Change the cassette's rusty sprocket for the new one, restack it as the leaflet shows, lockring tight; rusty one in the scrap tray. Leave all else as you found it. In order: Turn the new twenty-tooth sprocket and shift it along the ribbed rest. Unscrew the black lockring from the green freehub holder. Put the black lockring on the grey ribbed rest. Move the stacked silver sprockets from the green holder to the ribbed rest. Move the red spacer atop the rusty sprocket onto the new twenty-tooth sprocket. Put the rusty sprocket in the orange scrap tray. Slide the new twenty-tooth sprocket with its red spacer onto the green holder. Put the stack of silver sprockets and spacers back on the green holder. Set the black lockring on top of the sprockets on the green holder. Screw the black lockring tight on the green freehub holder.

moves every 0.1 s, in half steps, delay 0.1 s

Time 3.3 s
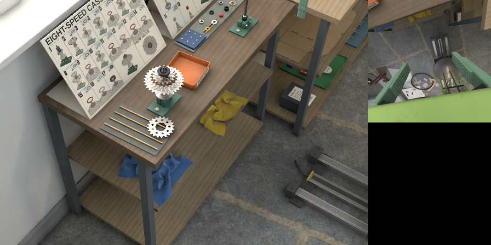C551 R598788604500600500558500582104e664632579

hold
B502500503
B507500512
B515500524
B523500537
B529499547
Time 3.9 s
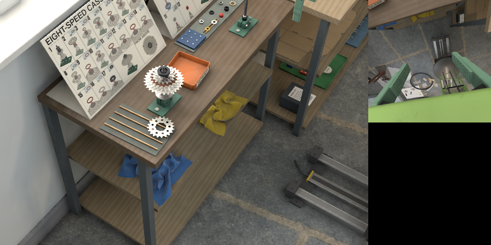C551 R592788598500600500553500585104e660632577

B535498556
B540496563
B543493569
B546491573
B547489576
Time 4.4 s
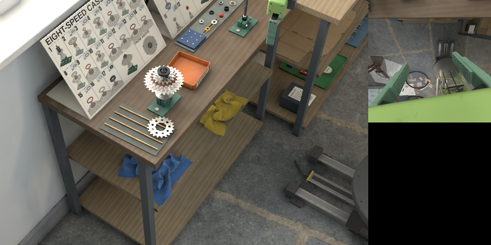C551 R563788569500600500529500596104e633632566

B545486576
B542483573
B539482569
B535482563
B530483555
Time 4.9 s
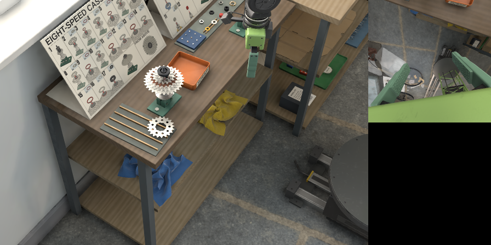C551 R546788538500600500502500600104e614632554

B523485546
B517487536
B511491524
B506496512
hold
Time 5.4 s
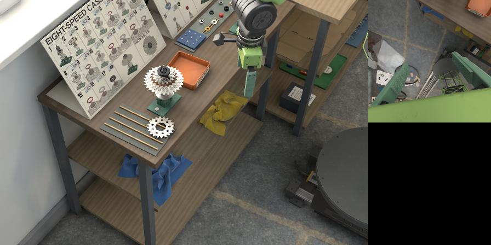C551 R542788525500600500490500600104e608632548

hold
hold
hold
hold
R496500502500502500500
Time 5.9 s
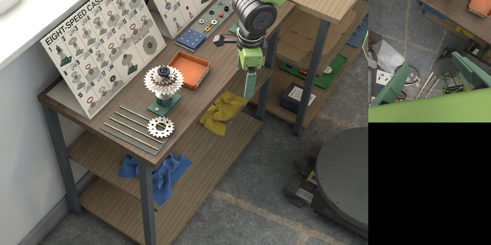C551 R543788525500600500490500600104e608632548

R480502514500512500500
R462504527500526500500
R446506536500546500500
R437508540500562500500
R435508541500568500500
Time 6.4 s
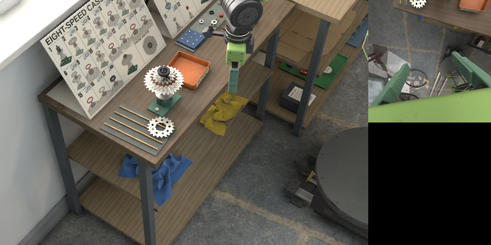C551 R531789532500600500524500597104e601635552

R433508542500566500500
R422508549501546502500
R411510556501524502500
R417510554500510500500
R432508544
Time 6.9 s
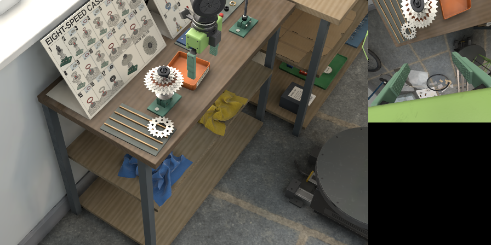C551 R512791544500600500557500582104e590641558

R453504528501500502500
R474502514
R490500507
hold
hold
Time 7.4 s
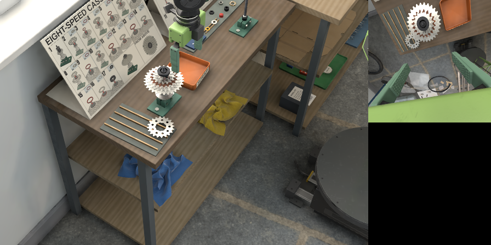C551 R503792550500600500557500582104e582646561

hold
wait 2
R490522493501506502500
R480544485502512504500
R473562479504526505500
R471566480509542509494
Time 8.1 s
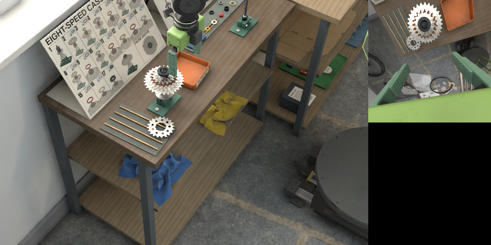C551 R500798548498600501563500577104e576651559

R471566480511548510500
R475560483510548508500
R478556486512546508497
R478556486512546508500
R477558484513548505500
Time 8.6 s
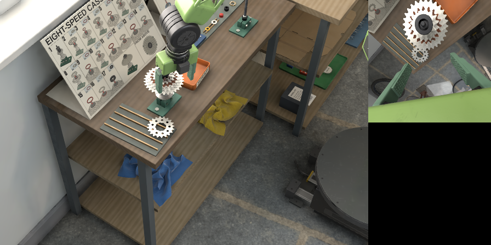C551 R493814544494599512589500546095e567660551

R478560486515550504500
R477566484517554503500
R476572482517558503495
R475578479518558501500
R477580478517554499500
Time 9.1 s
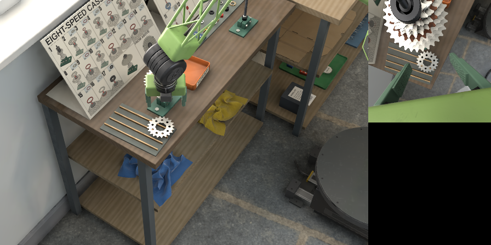C551 R487832539501596528600500498090e553678540

R481568482510534498500
R488548488504514500500
R493522494501504502500
R498508496
hold
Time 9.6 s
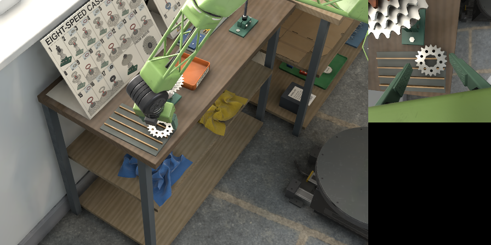C551 R482847535511593534595500470090e542695533

hold
hold
hold
hold
R504512505
R507524510
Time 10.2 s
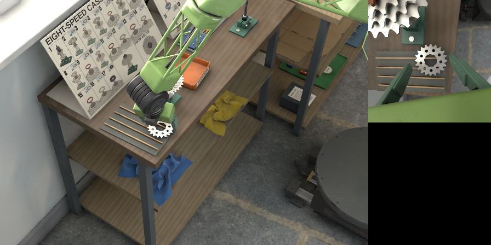C551 R483848535510593534595500470090e542696533

R505526511
R503520507
R502512504
hold
hold
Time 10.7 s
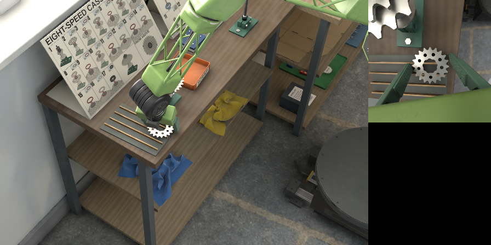C551 R484853537511593534595500470090e540698534

R500500500500500500488
hold
hold
hold
hold
